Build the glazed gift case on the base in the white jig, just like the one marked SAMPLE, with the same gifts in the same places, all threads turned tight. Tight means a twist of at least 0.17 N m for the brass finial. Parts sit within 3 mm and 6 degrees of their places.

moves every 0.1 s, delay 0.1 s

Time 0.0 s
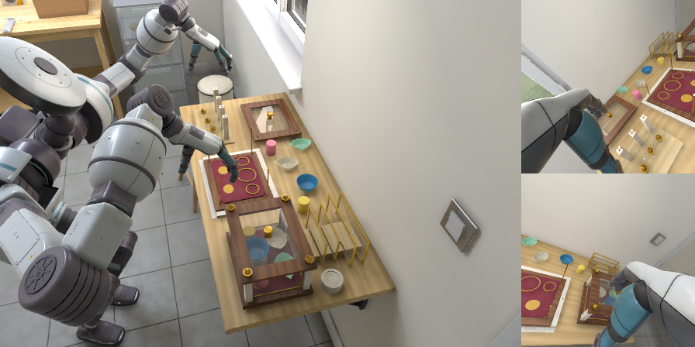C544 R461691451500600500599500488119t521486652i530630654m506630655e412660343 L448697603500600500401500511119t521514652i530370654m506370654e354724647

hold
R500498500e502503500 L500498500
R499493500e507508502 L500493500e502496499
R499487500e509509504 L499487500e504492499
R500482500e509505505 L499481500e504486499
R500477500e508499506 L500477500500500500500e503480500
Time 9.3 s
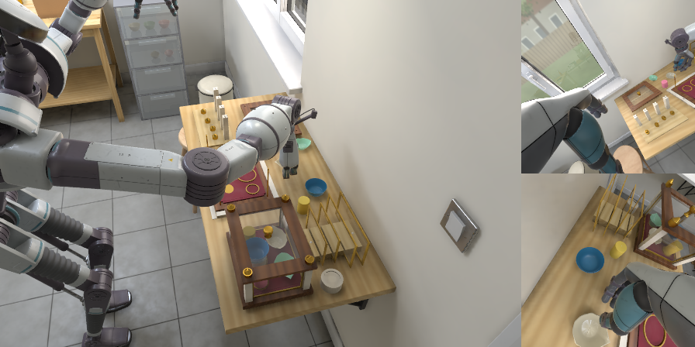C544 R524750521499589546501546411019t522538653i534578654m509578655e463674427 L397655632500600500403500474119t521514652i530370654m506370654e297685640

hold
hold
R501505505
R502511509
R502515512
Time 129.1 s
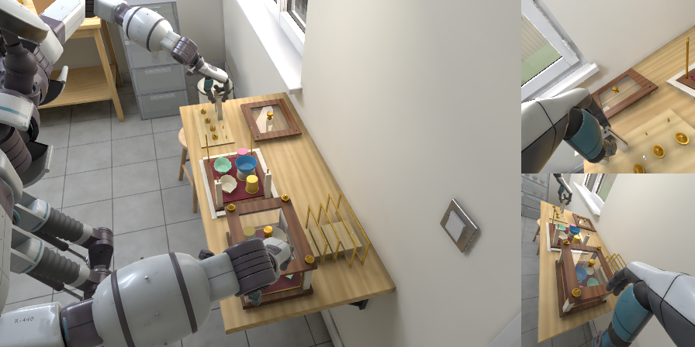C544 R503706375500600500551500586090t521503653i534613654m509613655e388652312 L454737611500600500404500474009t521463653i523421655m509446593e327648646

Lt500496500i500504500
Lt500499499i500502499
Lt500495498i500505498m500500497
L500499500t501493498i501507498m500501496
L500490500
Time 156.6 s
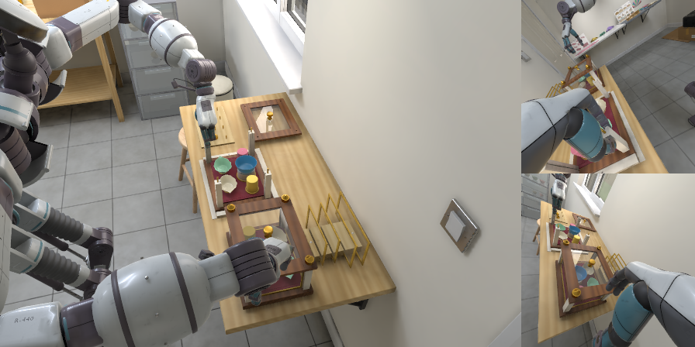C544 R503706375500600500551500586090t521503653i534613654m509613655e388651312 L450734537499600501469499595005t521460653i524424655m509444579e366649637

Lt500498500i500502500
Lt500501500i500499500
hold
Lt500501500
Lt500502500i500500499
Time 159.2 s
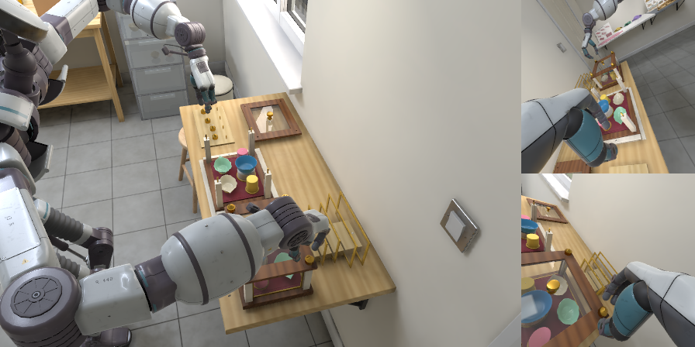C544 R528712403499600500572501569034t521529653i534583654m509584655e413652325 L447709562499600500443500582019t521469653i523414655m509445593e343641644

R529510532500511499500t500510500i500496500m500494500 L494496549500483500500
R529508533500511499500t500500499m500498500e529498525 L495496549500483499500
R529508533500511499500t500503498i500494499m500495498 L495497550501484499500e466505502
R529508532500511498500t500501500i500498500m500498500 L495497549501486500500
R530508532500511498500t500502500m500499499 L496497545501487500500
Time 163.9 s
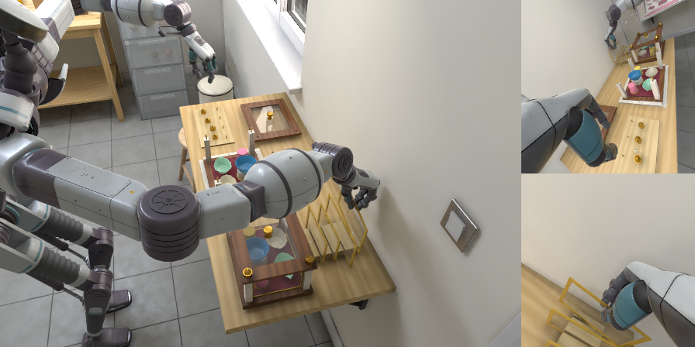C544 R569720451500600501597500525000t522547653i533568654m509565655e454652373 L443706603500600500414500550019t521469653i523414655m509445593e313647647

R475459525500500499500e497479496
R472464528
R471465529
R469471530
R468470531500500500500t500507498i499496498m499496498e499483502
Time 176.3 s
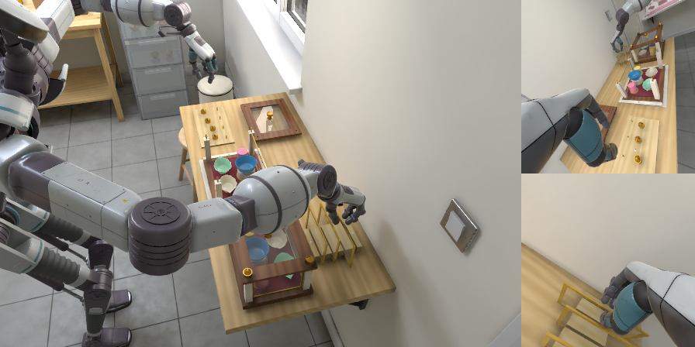C544 R561735446500600501597500525015t521541653i533575654m509576654e450654366 L443706603500600500414500550019t521469653i523414655m509445593e313648647

hold
Rt500501500i500499500m500499500
Rt500504500i500495500m500495500
hold
Rt500504500i500495500m500495500
Rt500503500i500495500m500495500
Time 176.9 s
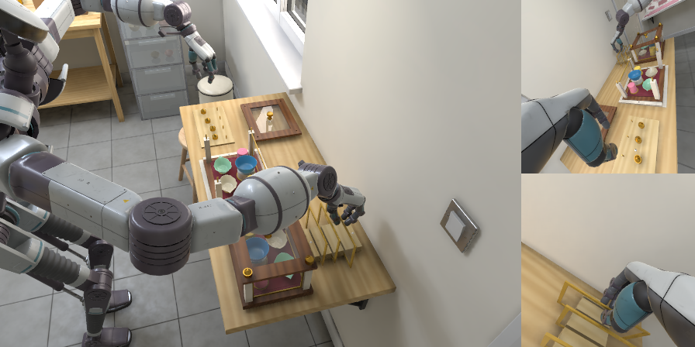C544 R561736446500600501597500525007t522544653i533571655m509572654e450654366 L443706603500600500414500550019t521469653i523414655m509445593e313647647

Rt500503500i500495500m500495500
Rt500503500i500495500m500495500
Rt500499500i500499500m499500500
Rt500504499i500499499m499499499
Rt501508497i499498498m499498498
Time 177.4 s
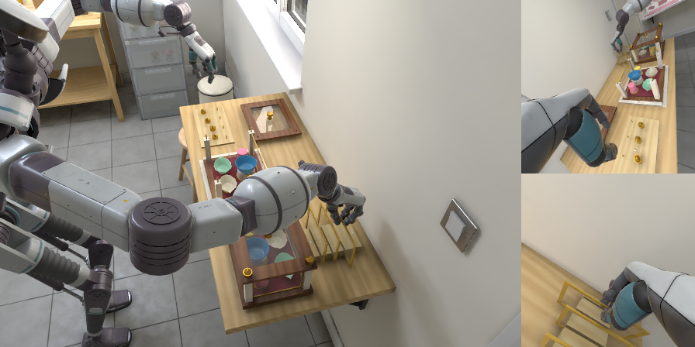C544 R561736446500600501597500525001t522545653i534567655m509567655e450654366 L443706603500600500414500550019t521469653i523414655m509445593e313647647

R500499500
R500490500i499496499m500496499
R500479500e499489498
R500470500e499484498
R498464501e498482497
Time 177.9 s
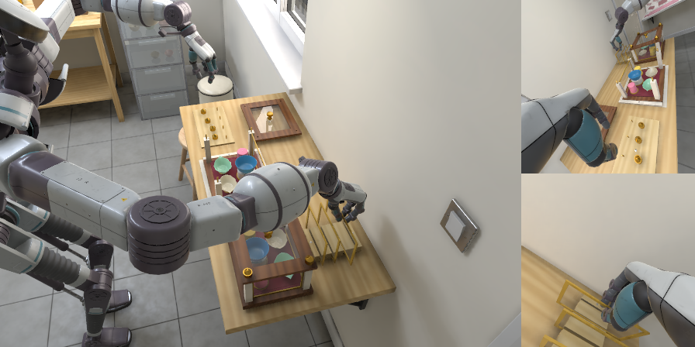C544 R561730446500600501597500525000t522547652i533566655m509566654e450652366 L443706603500600500414500550019t521469653i523414655m509445593e313647647

R494457504
R490451507
R483453511
R476456515e494479493
R470461518500500500500e492479491
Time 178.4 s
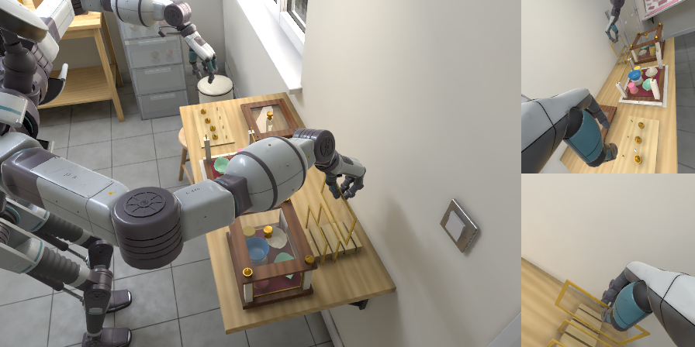C544 R555707449501600501597499525000t522547652i533566655m509566654e448643362 L443706603500600500414500550019t521469653i523414655m509445593e313647647

R465466521e494482494
R461472524500500500500e494485494
R459477525e496487497
R456484525e496492496
R456484527500500500500e498490499
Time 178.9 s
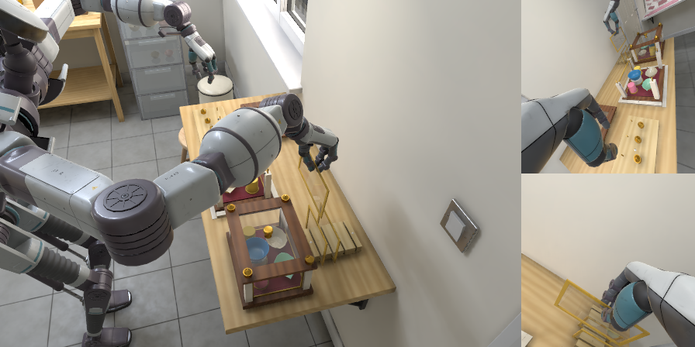C544 R535691461502600501597498525000t522547652i533566655m509566654e444634358 L443706603500600500414500550019t521469653i523414655m509445593e313647647

R455491527e500491502
R454493528500500500500e501491505
R454494529e502492505
R454498528e504492509
R454498527e505491511
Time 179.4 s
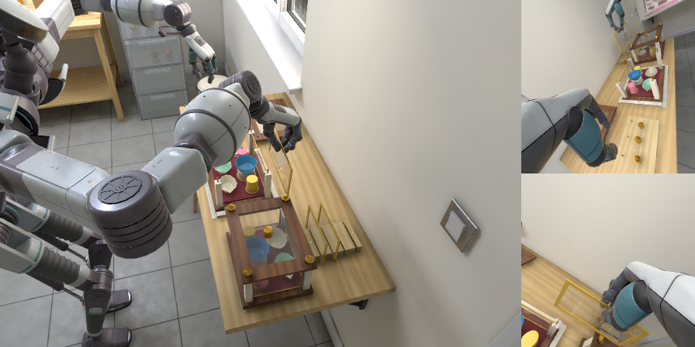C544 R511687476503600501597497525000t522547652i533566655m509566654e443629359 L443706603500600500414500550019t521469653i523414655m509445593e313647647

R454501527e507493514
R454501528500499500500e508494516
R454504528e510495520
R454505528500500500500e511494523
R455505527e511492525
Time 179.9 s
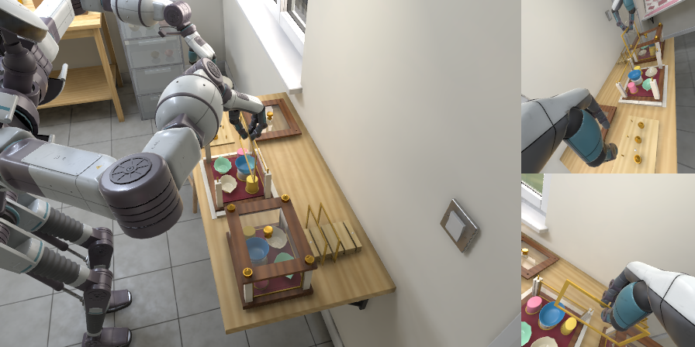C544 R486688490504600501597496525000t522547652i533566655m509566654e447626367 L443706603500600500414500550019t521469653i523414655m509445593e313647647

R454509527e512495529 Le501501499
R455509527e513495533
R457509526e513495535 Le500497500
R460515523500500500500e513500535
R472513518
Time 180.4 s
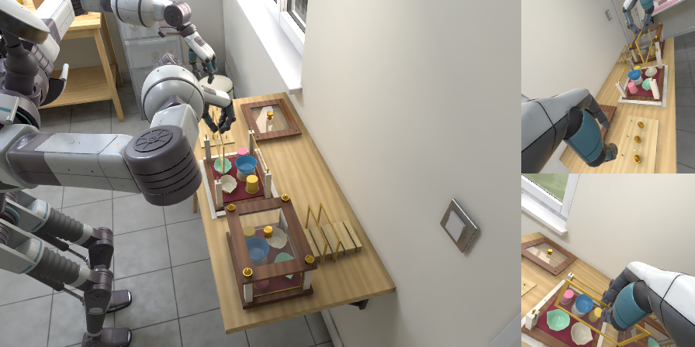C544 R462693505505600501597495525000t522547652i533566655m509566654e454623383 L443706603500600500414500550019t521469653i523414655m509445593e313648647

R483519509
R494510503
R498503500
hold
hold
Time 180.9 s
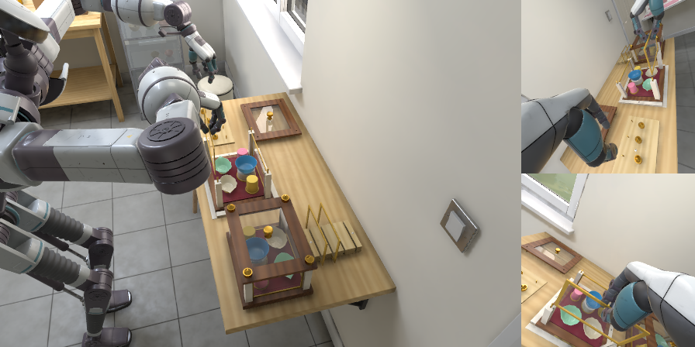C544 R456698508505600501597495525000t522547652i534566655m509566654e457625391 L443706603500600500414500550019t521469653i523414655m509445593e313647647

hold
hold
R501500500
hold
R500500500
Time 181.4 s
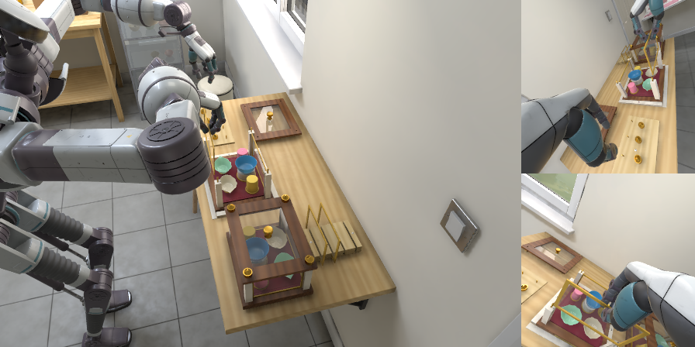C544 R456698508505600501597495525000t522547652i534566655m509566654e457625391 L443706603500600500414500550019t521469653i523414655m509445593e313647647

hold
hold
R500504499501499499500
R500509498502499497500
R499511498502499496500
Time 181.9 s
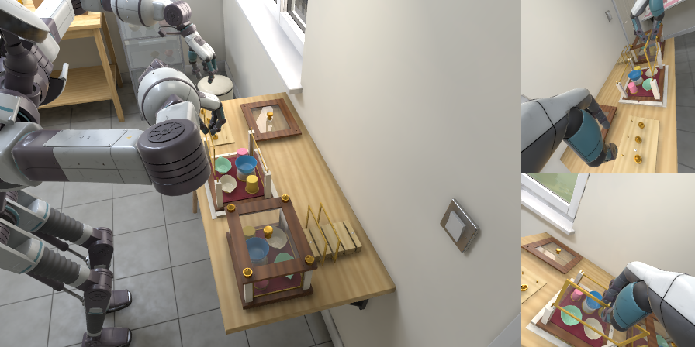C544 R456699508506600502596494526000t522547652i534566655m509566654e457625391 L443706603500600500414500550019t521469653i523414655m509445593e313647647

R499509498502499497500
R500505499501499498500
R500502499
hold
hold
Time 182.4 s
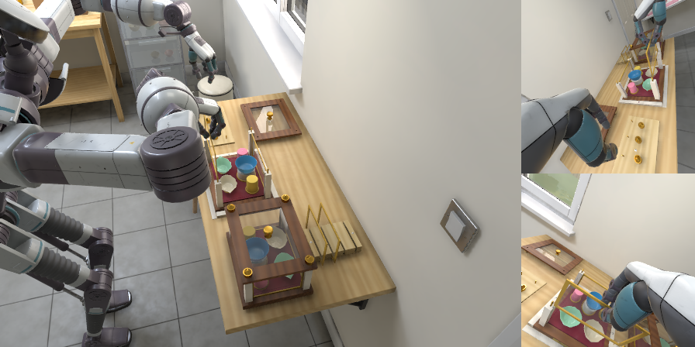C544 R456703508510599504596489527000t522547652i534566655m509566654e458629390 L443706603500600500414500550019t521469653i523414655m509445593e313647647

hold
hold
hold
R499500500501500500500
R499500501501500499500
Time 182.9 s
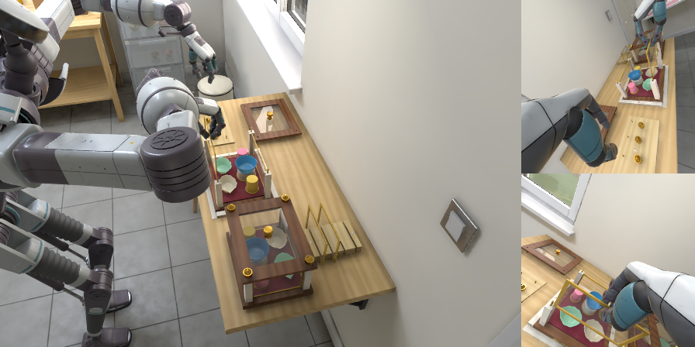C544 R456703508510599504596489527000t522547652i534566655m509566654e458629390 L443706603500600500414500550019t521469653i523414655m509445593e313647647

Re500496501
R500499500
hold
hold
hold
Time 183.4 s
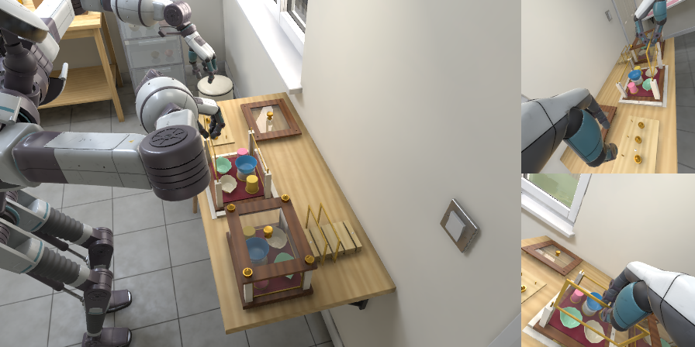C544 R456703508511599505596488527000t522547652i534566655m509566654e458628390 L443706603500600500414500550019t521469653i523414655m509445593e313647647

hold
R500500500
Rt500506499m500496498
hold
hold
